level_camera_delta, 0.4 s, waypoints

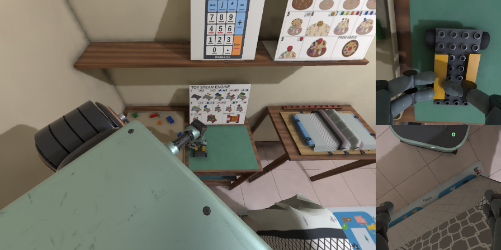R 274 998 -263, 0 100 0, 48 0 87, 126, tips 0 -75 146, 12 74 147, -12 74 147. L 53 841 395, 0 100 0, 100 0 1, 10, tips 0 15 129, 12 -12 130, -12 -12 130. Base. Head 44 56. Camera 1695, 0 83 56, 100 0 0

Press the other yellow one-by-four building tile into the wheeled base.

R500500500500500500500t500500500i500500500m500500500 L500508500500500500490t500493495i500507497m500505498 B500500500 E499500
